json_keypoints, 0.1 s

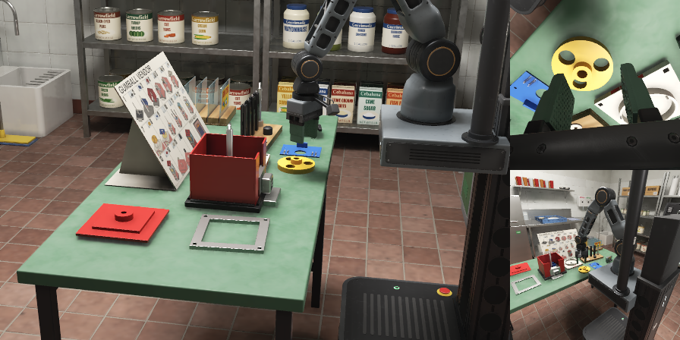R 383 108 111, 0 0 -100, 49 87 0, 51. Base. Camera 254 1904 718, 13 -92 -37, -99 -15 2
{"arm": {"points": [383.2, 107.5, 231.2, 365.6, 76.8, 111.2, 400.8, 138.7, 111.3]}, "base": [0.0, 0.0, 0.000]}

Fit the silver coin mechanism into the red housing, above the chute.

{"arm": {"points": [374.2, 45.8, 231.2, 351.5, 17.6, 111.3, 396.4, 72.8, 111.0]}}
